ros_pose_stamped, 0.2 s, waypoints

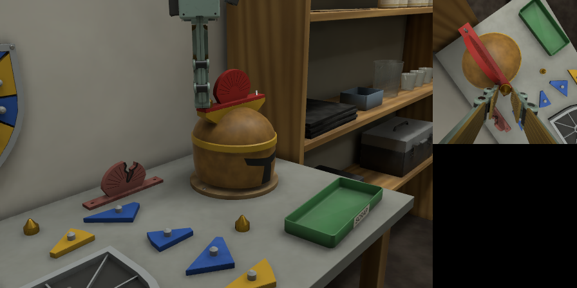R 710 630 237, 0 0 -100, -75 66 0, 33. Camera 49 1241 420, 68 -67 -32, -71 -71 -3
pose: {position: {x: 0.7102, y: 0.6300, z: 0.2366}, orientation: {x: -0.411, y: 0.912, z: 0.001, w: 0.001}}
gripper: {position: 0.0328}

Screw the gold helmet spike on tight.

pose: {position: {x: 0.7067, y: 0.6311, z: 0.2366}, orientation: {x: -0.563, y: 0.827, z: 0.001, w: 0.001}}
